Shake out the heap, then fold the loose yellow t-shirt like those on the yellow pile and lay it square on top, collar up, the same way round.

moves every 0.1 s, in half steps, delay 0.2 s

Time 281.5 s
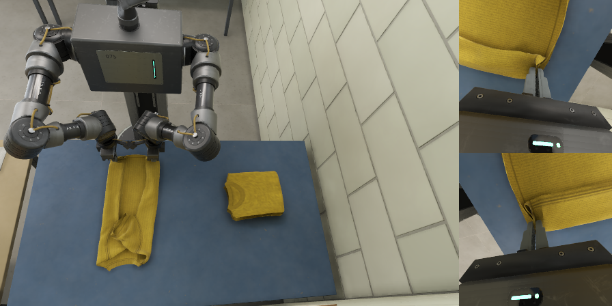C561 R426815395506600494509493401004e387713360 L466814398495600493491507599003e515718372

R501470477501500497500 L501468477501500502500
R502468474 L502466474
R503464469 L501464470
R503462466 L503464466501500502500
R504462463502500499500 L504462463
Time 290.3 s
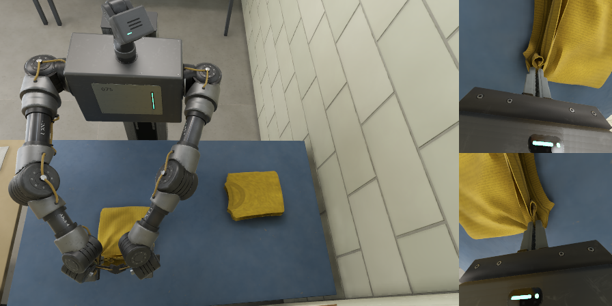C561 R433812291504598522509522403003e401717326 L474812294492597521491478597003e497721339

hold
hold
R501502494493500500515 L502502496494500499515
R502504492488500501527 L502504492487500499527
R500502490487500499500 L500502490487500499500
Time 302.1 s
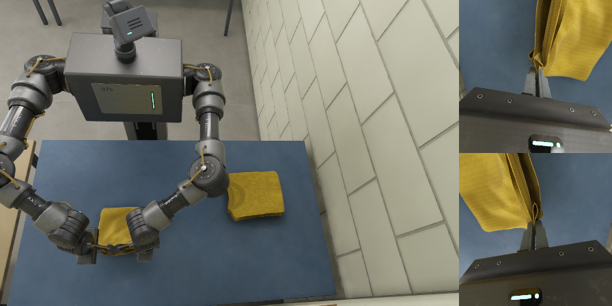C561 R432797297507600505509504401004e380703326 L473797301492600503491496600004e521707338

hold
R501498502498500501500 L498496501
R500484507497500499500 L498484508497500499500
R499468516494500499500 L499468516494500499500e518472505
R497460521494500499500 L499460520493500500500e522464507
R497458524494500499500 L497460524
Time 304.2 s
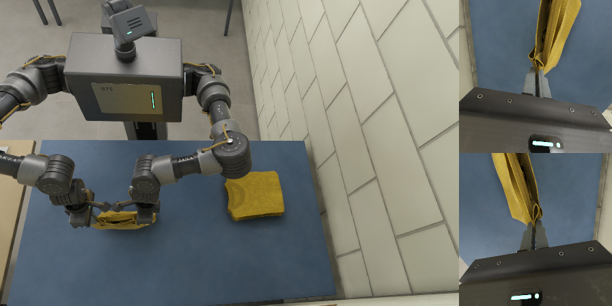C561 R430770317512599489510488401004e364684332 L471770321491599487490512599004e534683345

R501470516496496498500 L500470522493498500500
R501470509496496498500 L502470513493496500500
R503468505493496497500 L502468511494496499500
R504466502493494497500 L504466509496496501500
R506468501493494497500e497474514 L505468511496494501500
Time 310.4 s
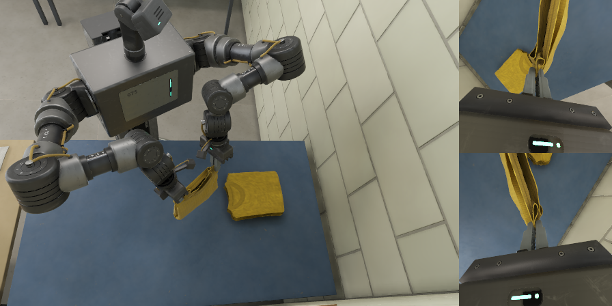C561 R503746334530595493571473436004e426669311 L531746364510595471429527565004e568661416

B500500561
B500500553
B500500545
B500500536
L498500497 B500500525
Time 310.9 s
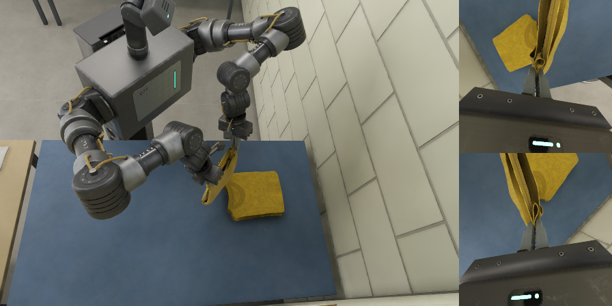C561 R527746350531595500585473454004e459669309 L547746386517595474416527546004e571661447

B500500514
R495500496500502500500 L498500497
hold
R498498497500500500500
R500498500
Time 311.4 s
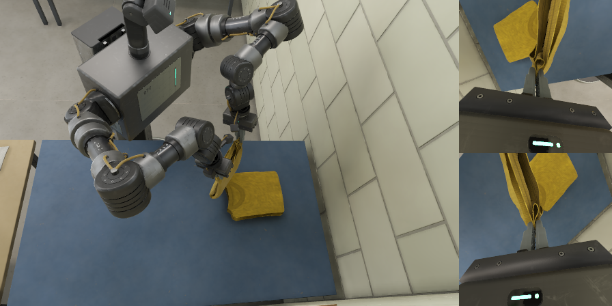C561 R533746355531595501587473459004e470669311 L550746392519595476413527540004e571661457

hold
hold
hold
hold
hold
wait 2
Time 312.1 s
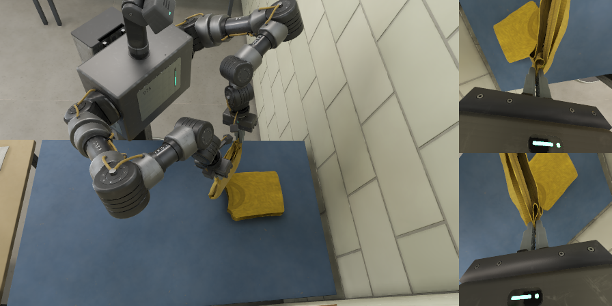C561 R533746355531595501587473459004e470669310 L550746392519595476413527540004e570661456

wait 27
R504498499500498500500 L503500501500498500500
R528496495499492498500 L518496498499492498500
R555494489499484496500 L535492498498486497500
R572496485498480494500 L547492494497482495500e492488506
R575496482498480494500 L549496493498480494500e485480503
R574496484498482494500 L548496492498480494500e487484499
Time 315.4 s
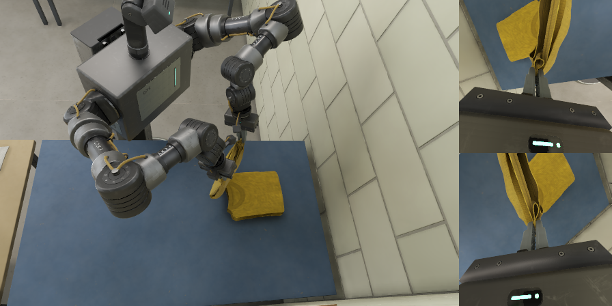C561 R536745354531595502588472462004e472670311 L552745392520595476412528538004e571661457

R569496484500482493500 L545496491497482495500e496496498
R567496488500484493500 L545496491497484495500
R567498488500484493500 L544496494498484494500
R565498489498484494500 L543498495498484494500
R562498492498486494500 L541498496498486494500
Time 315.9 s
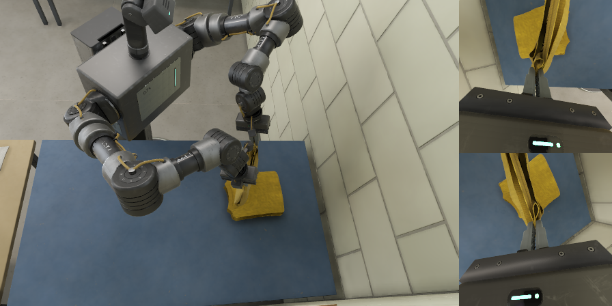C561 R556744349535593508592467479004e479673314 L565744389528593478408533521004e569658457

R557498495498488494500 L538498496499486496500
R554498497499488496500 L538498498499488496500
R554498497499488496500 L538500498499488496500
R552500498499490496500 L538500498499490496500e493492497
R550500499499490496500 L536500500499490496500e486484497
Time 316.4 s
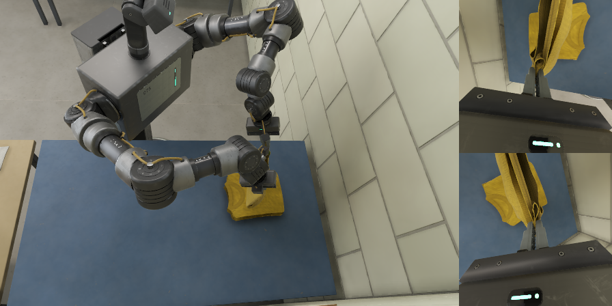C561 R572744347538592512593463491004e487676319 L576744388535592481408537510004e570660455

R549500501499490496500 L534498501499490496500e489488498
R548498499501490494500 L533500502499490496500e498500497
R548500499499490496500 L533500499499490496500e501504494
R546502500499492496500 L533500499499490496500
R546502503499492496500 L533500499499490496500
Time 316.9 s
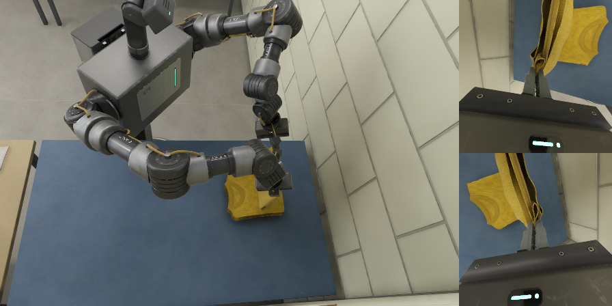C561 R584744347540591515592460499004e495679327 L585744388539591484408540502004e568659455

R542502501499492496500 L533502502499492496500
R542500501499492496500 L530502501499492496500
R540502502501494497500 L530502501501492497500
R540504502501494497500 L530502501501494497500
R537504501501494497500 L528504502501494497500
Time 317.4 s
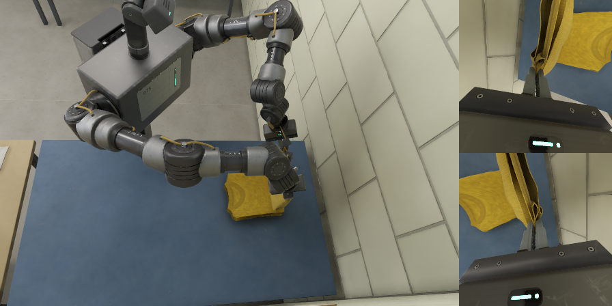C561 R595745347541589518590458505004e503682337 L593745388543589487410543495004e569660453

R536504502499496496500 L528504502499494496500
R534504503499496496500 L526504502
R528504502 L523502501499496498500
R518500502 L514502503
L506500501
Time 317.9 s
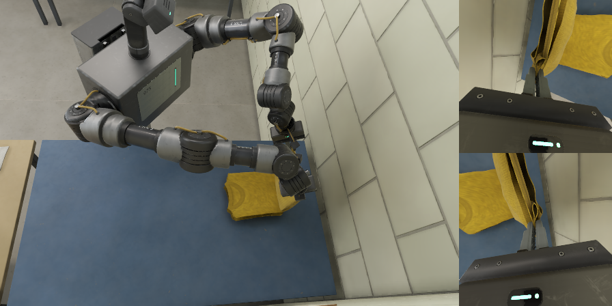C561 R605746347542588521589455510004e511690350 L601746388546588489411545490004e570663452

hold
hold
hold
hold
R501500502500498500500
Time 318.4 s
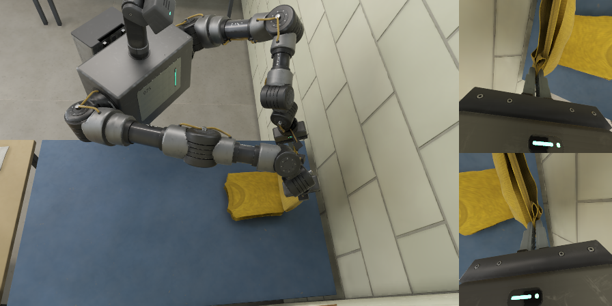C561 R608746347543588521589455510004e513693354 L603746388546588490411545489004e571663452

R503500501 L501500502
hold
hold
hold
hold
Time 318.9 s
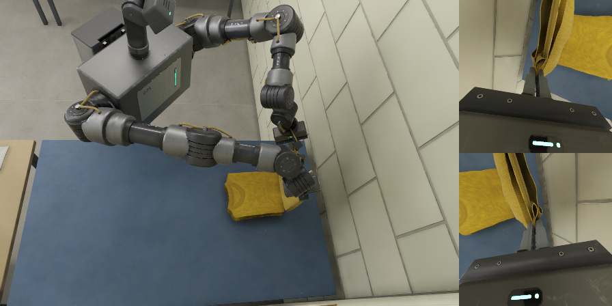C561 R608746347542588521589455511004e514693355 L603746388546588490411545489004e571663452

hold
hold
hold
R497508499 L497508499
R493516497 L493516497
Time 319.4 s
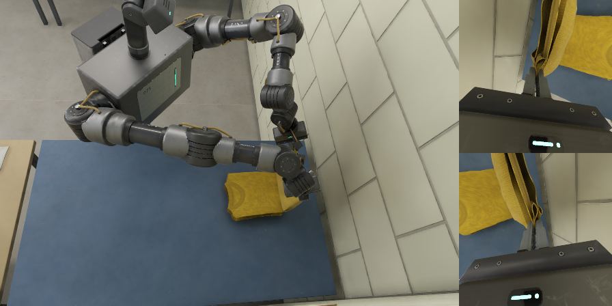C561 R608746347542588521589455511004e514693355 L603746388546588490411545489004e571663452

R491522497 L491520497
R488520496 L488520496
R483518497 L484518499
R482516498 L482516498e495500489
R479514497 L479514497
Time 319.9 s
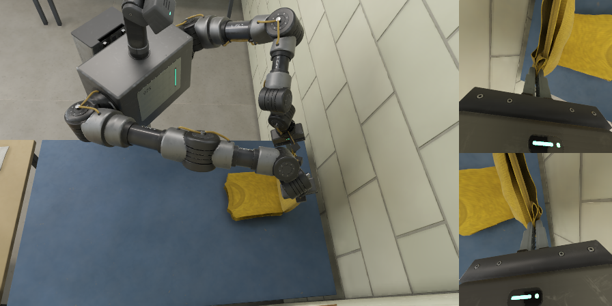C561 R606750347542588521589455511004e512693350 L601750388546588490411545489004e571665451

R476512497 L476512497
R471510496501500497500 L472512495501500497500
R468508495 L468510495
R462508494501500497500 L462510494501500497500
R461508495501500497500 L461508495501500497500
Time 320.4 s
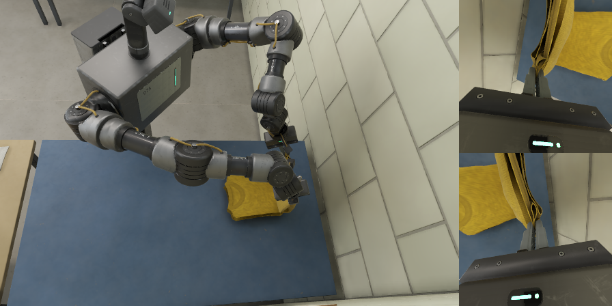C561 R601754346543588521588454511004e507691339 L596753387547588490412546489004e570666448

R462510497501500497500 L463510496501500497500
R463512496501498497500 L463512496501500497500
R462518494501500497500 L463516496501500497500
R462522494501500497500 L461520495501498497500
R459526494 L459526494501498497500
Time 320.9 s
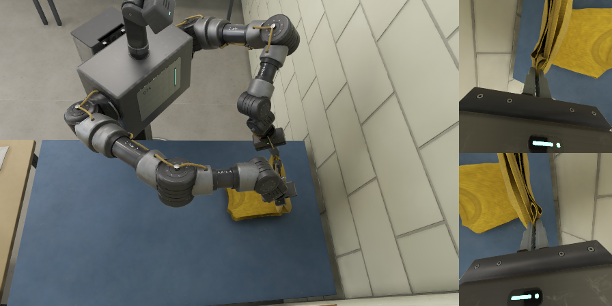C561 R592756345545587521587452511004e498690324 L587756386549587490413548490004e567666443

R459528494499500498500 L459530494503500498500
R461530495498500497500 L461532495503500498500
R461534495e469514465 L461532495
R463534496501500497500e471514469 L463534496501498497500e478514461
R465534495501500497500 L465534495
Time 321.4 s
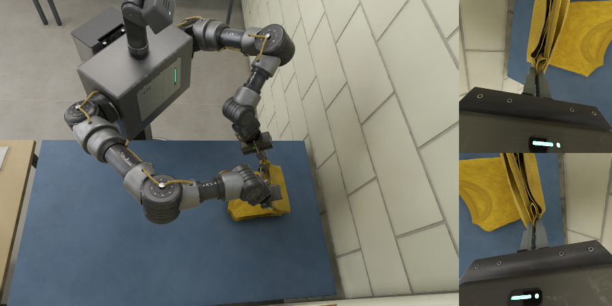C561 R583762344547586520586450510004e489694313 L578762385551586491414550490004e563669434

R466534497501500497500 L466534497501500497500
R467538494 L468536495501500497500
R469538497501500497500 L469538497501500497500
R471538496 L471540496501500497500
R471540496501500497500 L472540498501500497500
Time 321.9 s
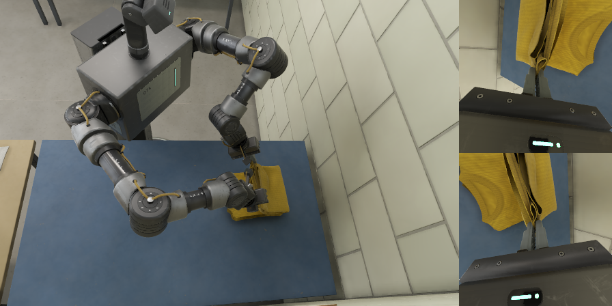C561 R573772343549585520585448510004e482699306 L568772384553585492415552490004e558674425

R473538496501500497500 L473538496
R476536497501500497500 L476536497501500497500
R479534497 L479534497
R482532498501500497500 L482532498
R483530500 L484530499499498498500
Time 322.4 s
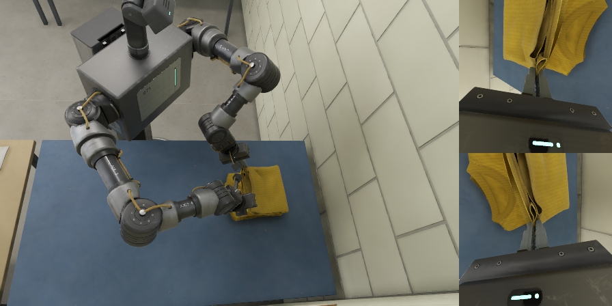C561 R566782342551583520584446510004e477706301 L561782383555584493416554490004e554682417

R484528499499500498500 L486528500501498497500
R486528497499500498500e494512495 L486526500e481520479
R487526499 L487524499e483518482
R488524501499500498500 L487524499502500499500
R490522500 L490524500
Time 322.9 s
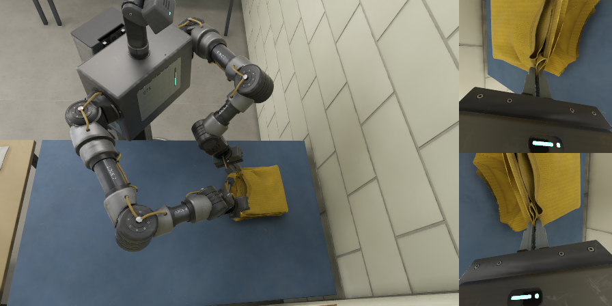C561 R562790341553583520583445510004e474711299 L557789382556583493417555490004e550688411

R494520499499502498500 L493520500
R497514499 L496512501500498500500
L500504500
R498500501
hold
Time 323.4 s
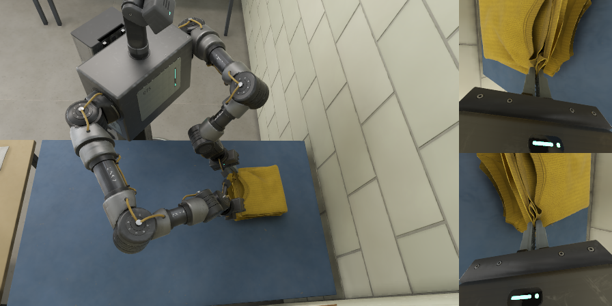C561 R560795341554582519582444509004e473714298 L554795382556582494417556491004e548693409

hold
hold
R498502497 L498502497
R495504493 L497504495500502500500
R494506492500502500500 L495506493
R494506495 L498506494
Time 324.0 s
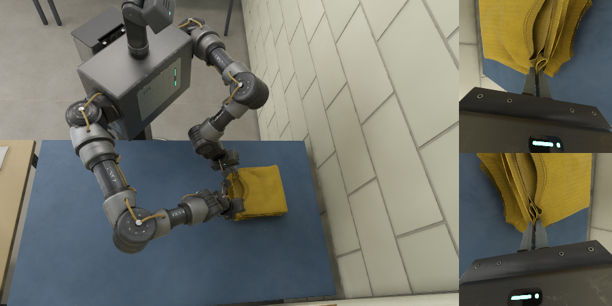C561 R559795341554582519582444509004e473715298 L555795382556583495417556490004e548693408

R495508496 L497508495
R495508496498500501500 L496508498500502500500
R496508498 L496508498
R496508498 L496508498
R496508498499502503500 L497510499498500501500
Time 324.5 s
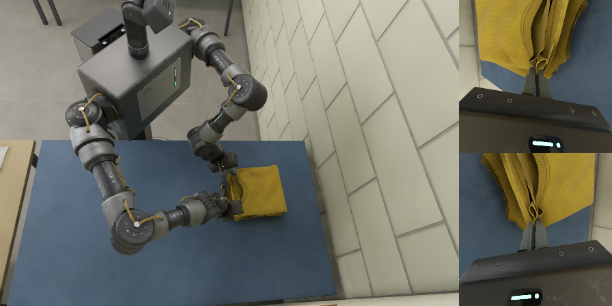C561 R558797340554582518583444509004e471716297 L554797381556583494417556491004e547695408

R496508498 L497510499499500503500
hold
R500506500
hold
hold
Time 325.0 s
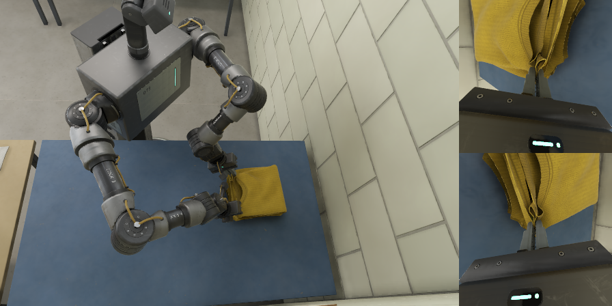C561 R557798339553583518583445508004e472716297 L553798380556583493417555492004e547696407

L500504500
R500502500500500500510 L500504500501500502510
R503500501499500503508 L500502500499500503508
R503498501499500503512 L503498501499500503512
R506494501499500503500 L506494501499500503500
R506492501 L504492502
R503492501499500503500 L501492502499500503500
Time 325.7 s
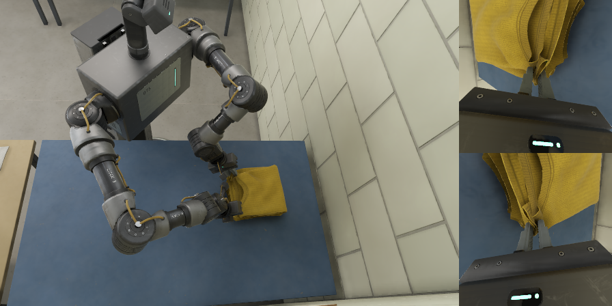C561 R557799339552584517584446508013e472716298 L553798380555583493416554492012e548696408

R500494500 L500494500
R500494500499500503500 L500496500499500503500
L500496500
R498498501499500503500 L500498500501500504500
R496500501499500506500 L496500501501500504500
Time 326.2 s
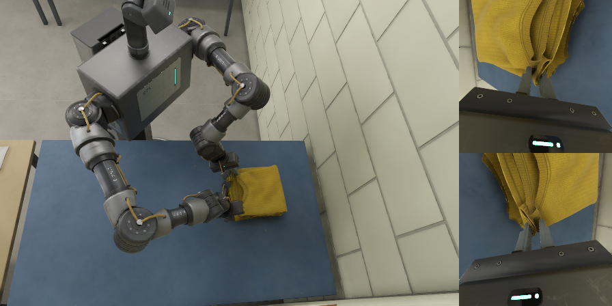C561 R558797339550585517585448508016e473714298 L554797380553585493415552491016e550695409

R490500500498500508500 L490500500500500507500
R484500499498500508500 L484500499500500510500
R479500497498500511500 L482500498498498511500
R476502497498500511500 L477502499499498513500
R476502497497500514500 L474502498499500513500
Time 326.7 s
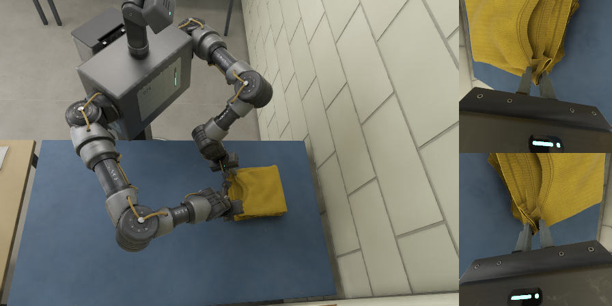C561 R556797339546587516587452509016e474713299 L552797380548587493413548492016e552694411

R476502497497500514500 L476502497500500514500
R477500499497500514500 L476502497500500514500e507496507
R477500499497500514500 L479502497500500514500
R482500498497500514500 L482500498499500513500
R487502499499500513503 L487500499499500513503
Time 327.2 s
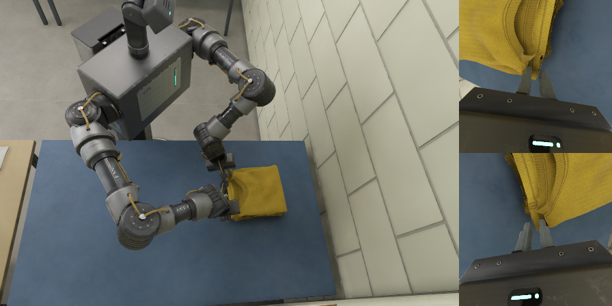C561 R550797338536592515592462510016e476710300 L546797380538592493408537491016e555694413

R493498500498500511500 L493498500498500511500
R497492499498502511505 L496492501498500511505
R497482499500502510500 L498482504500502510500
R496472498500502510503 L500472507498502508503
R495462496498502508500e508462512 L501462509498504508500
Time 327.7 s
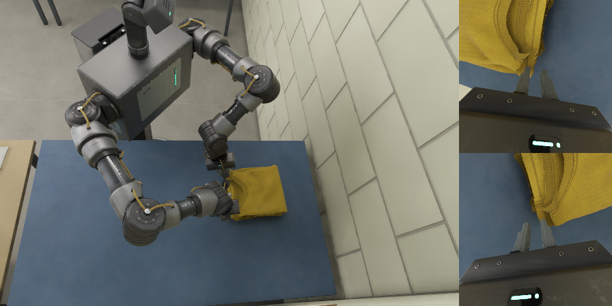C561 R547796338525596513596474509021e479707302 L543796379527596492404527490021e559693416

R498452497498504508503 L500452507497504509503
R495446496500504510500 L502446511498504508500
R497440495501504509503 L502442513498504508503
R495436493501506509500 L502438513498506508500
R494434495501506509500 L502434511498506508500e513450547
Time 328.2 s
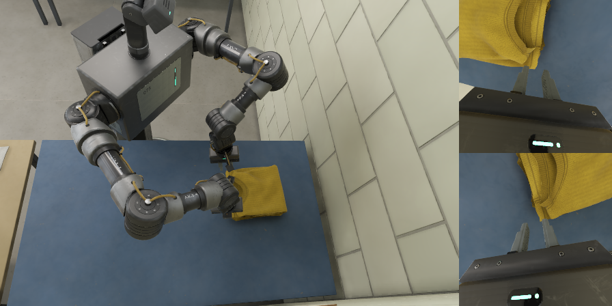C561 R546785337518598512598481507030e481698305 L543785382520598490402519493030e564685424

R496448498 L501448509499504506500
R498474501499502503500 L502474506499502503500
R500494500
hold
hold
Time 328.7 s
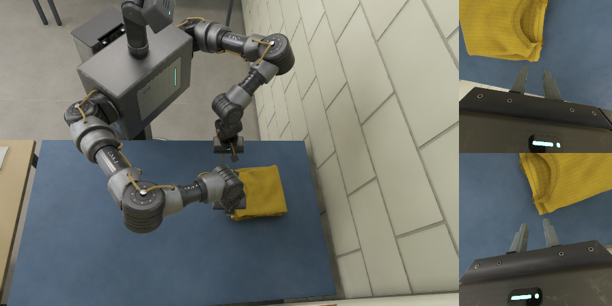C561 R545773337514598512599486503030e480690307 L544773384515598488401514497030e567676434

hold
R504500502502500499496 L504500502500500500496
R537500508499498496500 L534500503502498496500
R572502514499496491493 L568502507503496491493
R592504517498496487500 L586504509504494488500
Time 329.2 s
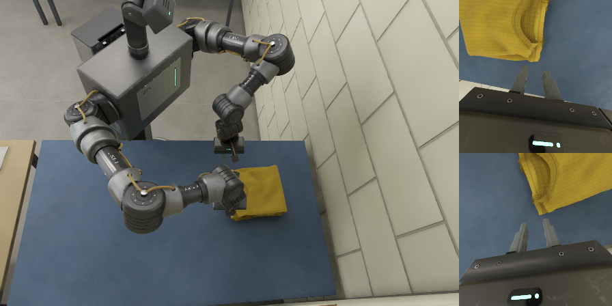C561 R546774336514598513599485503030e480690307 L545774384515598488401514497028e567676434

R592506517498496487496 L586506512504494488496
R586504516498496487500 L579504509502496489500
R581506515497496488497 L572504506502496489497e508502512
R575506514497496488500 L571506508504494488500
R573508515498496489496 L565508506505494489497
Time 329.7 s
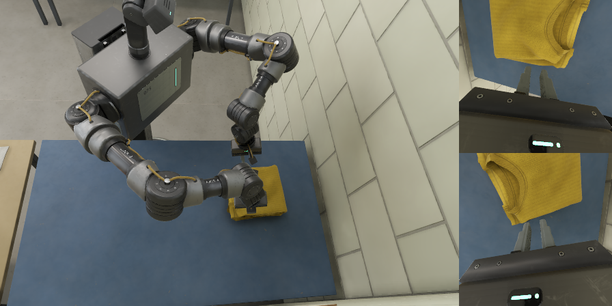C561 R568775340523597512597476507016e492693316 L565775386524597492403524493016e571677438

R569510513499498488500 L562510506503496491500
R565512514498498489497 L559512505503496491496
R558512511498498489500 L554512504503494491500
R554512512499498491500 L549512505503494491500
R548512511499498491500 L544512504504496492500
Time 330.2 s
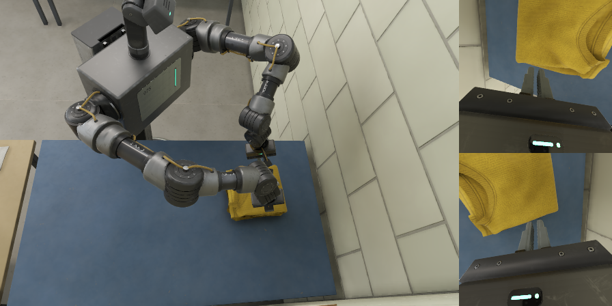C561 R584777343531595511594468510009e502698328 L580777387532595496406531490008e573680439

R546514510497498492500 L538514503503496493500
R543518509497498492500 L537518501503496493500
R540522509497496492503 L536522502504494492503e496516483
R536528510497496492503 L533528502505494494503e495520479
R534532508497498492503 L529532500504494495503
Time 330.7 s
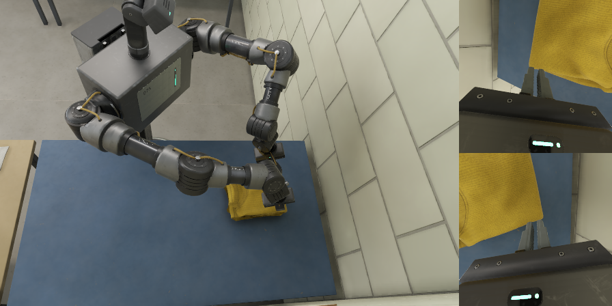C561 R597781346537592510592462513009e510704338 L591781387538592500408538487008e574684437

R529534507498500494495 L522534500502496496495
R521532505498500497500 L516534501503498498500
R512528504 L511528502502498499500
R506526501 L506524501e506526498
R503522501 L503522501e507526500
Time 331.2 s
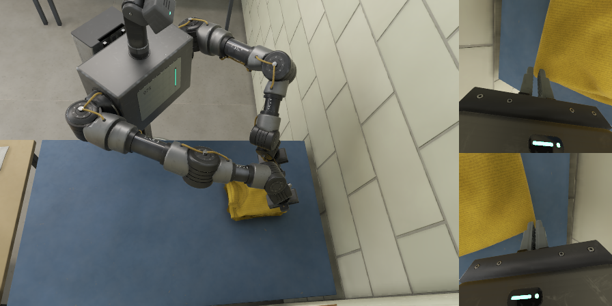C561 R605789347541591509590458515004e514713348 L598790388542591506410542485004e573690433

R503522501 L503522501e509528503
R503520501 L503520501e507526500
R503520501 L503518501
R502518499 L500516500
R500516500 L500514500
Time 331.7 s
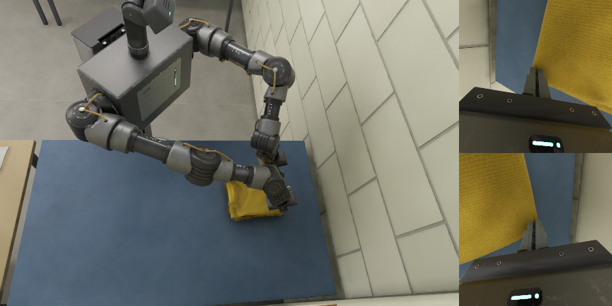C561 R606795348541591509590458515004e515718351 L599795388542591506411542484003e575697433

R500508500 L499510498
hold
L500502500
hold
hold
R500486500 L500486500
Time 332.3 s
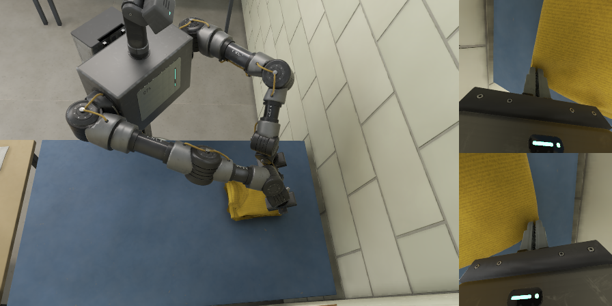C561 R606798348541591509589458515004e516721353 L599798388542591506411542484003e575699433

R497472499 L500470500
R496462498502498499500 L497460499499502498500
R493460497 L493460500
R493460497 L493462500
R492462498503500501512 L493464500498500501513
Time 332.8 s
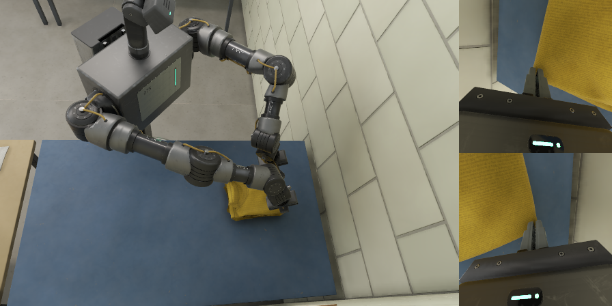C561 R606793347541591509589458516004e515717350 L599793388542591505411542485003e575696434

R492462498 L489462502
R486464497502500503524 L488462503498502501525e496466512
R481462494 L482462502497502502500e496466512
R473462492502502503512 L476462504497504502511
R468460488502502506500e477456460 L470462506498504504500
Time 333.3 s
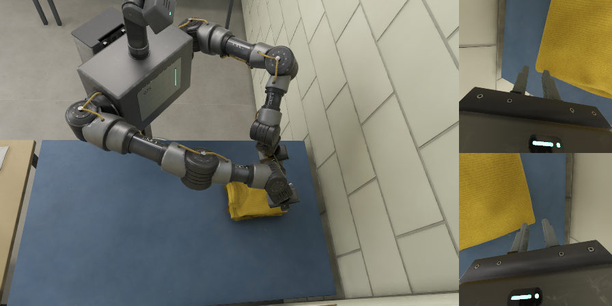C561 R603783347540591511590458515028e513709345 L596782388542591503410542485028e575689436

R462464487502504506511e478458464 L466464506496506505512
R457462486503504508500e475458464 L461464507496506505500
R450464483501506509512e470460460 L458462509496508508512
R443464483502506511500 L454462510497508509500e489452522
R439462481502506511512 L449462511497508509512e484446523
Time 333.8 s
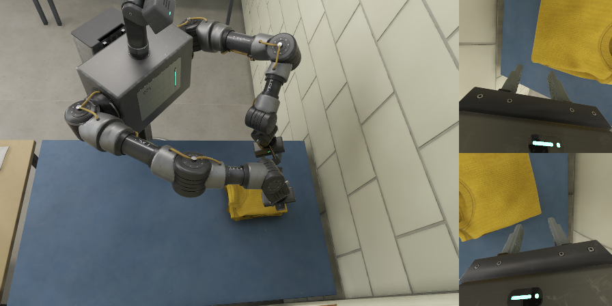C561 R595774344537592511592462512051e507699335 L589774390539592499409539488051e575680441

R432462479502506511500 L443464512497510509500e487454523
R427464478503508512511 L439464513496510512511
R423464475502508513500 L439464513496510512500
R417462474503510515512 L437464514496512515512
R411464473503510515500 L434464516496512515500
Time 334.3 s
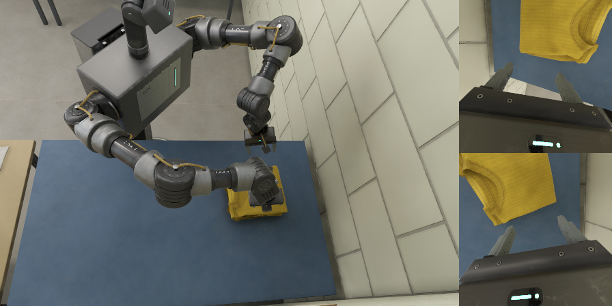C561 R577764339529595511595471505086e497689324 L574764393530595492405529495086e573670448

R406464472506510515512 L429464517496512515512
R399464472506512515500 L426464516496514515500e493472529
R402466473506512515500e436462464 L432466515497512514500
R434478482e459468482 L455478509500508510500
R474492494502502506500
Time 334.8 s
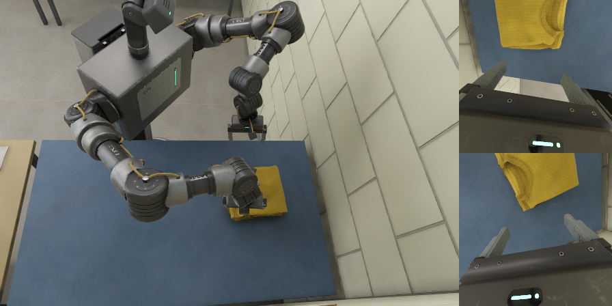C561 R554754332518598512598482495110e482681312 L557754397516598486402517505110e572663456

L500500500
hold
hold
hold
R497498499
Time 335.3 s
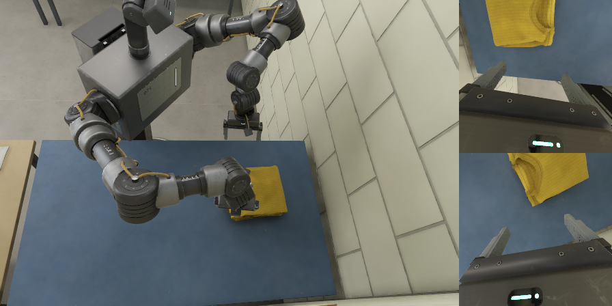C561 R548753331515598513599486493110e477677310 L553753398513598486401514507110e571661458

R497498499 L497498499
hold
hold
hold
hold
